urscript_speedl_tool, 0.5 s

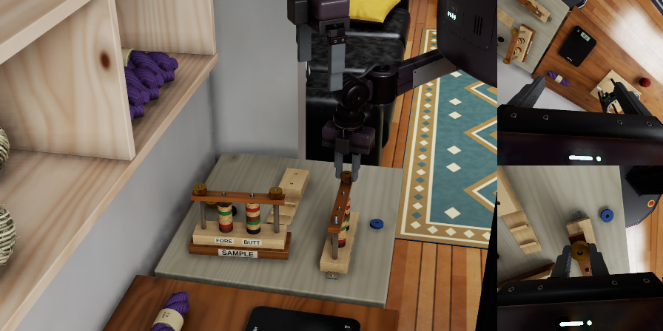R 194 871 1437, 0 100 0, 90 0 -44, 27. L 90 428 1021, 0 100 0, 30 0 -95, 110. Base. Camera 1014, -2 50 86, 100 4 0

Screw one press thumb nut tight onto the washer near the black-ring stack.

speedl(in_tool([-0.001, 0.001, 0.000, 0.00, 0.00, 2.02]), a=5) # right
rq_move(255) # right
speedl(in_tool([0.000, -0.001, 0.000, 0.00, 0.00, 0.00]), a=5) # left
rq_move(0) # left
set_base([0.000, 0.000, 0.000])
